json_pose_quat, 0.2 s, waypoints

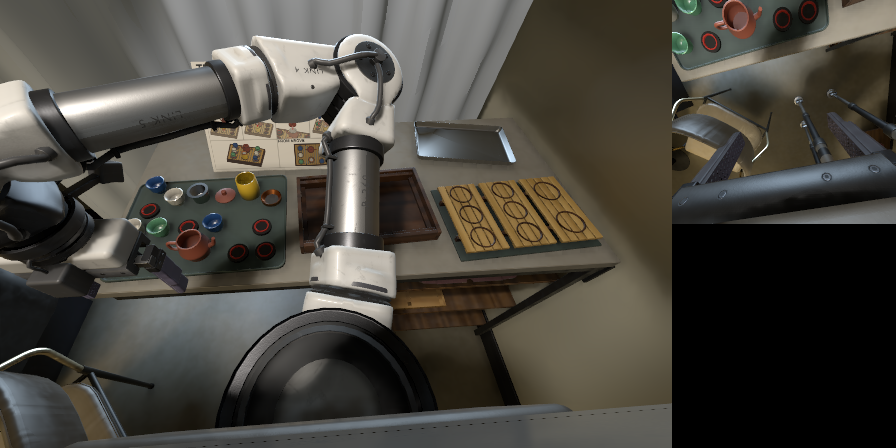R 402 259 259, 0 0 -100, 0 -100 0, 110. Base. Camera 242 -5 605, 58 -4 -82, -6 -100 0
{"arm": {"position": [0.402, 0.259, 0.259], "rotation": [0.000, -1.000, 0.000, 0.000], "gripper": 0.110}, "base": [0.000, 0.000, 0.000]}

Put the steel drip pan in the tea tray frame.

{}
